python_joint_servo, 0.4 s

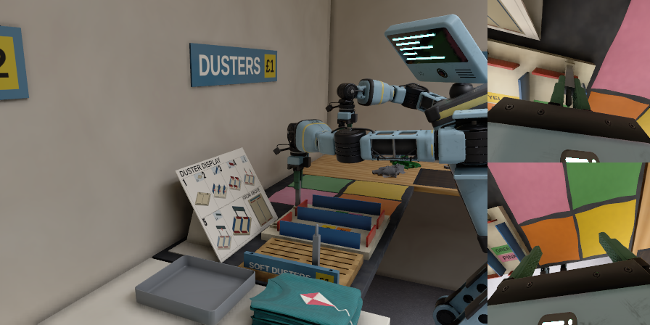R joints 135 46 -101 89 -76 94 -139, 545 -291 253, 0 1 -100, 0 -100 -1, 110. L joints 109 2 -82 46 80 -92 44, 634 43 117, 0 0 -100, 0 -100 0, 15. Torso joints 420. Base. Camera 79 1514 551, 46 -86 -21, -88 -47 -1
right.servo_j([2.352, 0.812, -1.755, 1.548, -1.331, 1.640, -2.418])
right.gripper.move(0.110)
left.servo_j([1.905, 0.033, -1.428, 0.803, 1.401, -1.600, 0.764])
left.gripper.move(0.015)
torso.move(0.420)
base.move(0.000, 0.000, 0.000)

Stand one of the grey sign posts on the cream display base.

left.servo_j([1.905, 0.040, -1.428, 0.819, 1.400, -1.601, 0.772])
left.gripper.move(0.036)
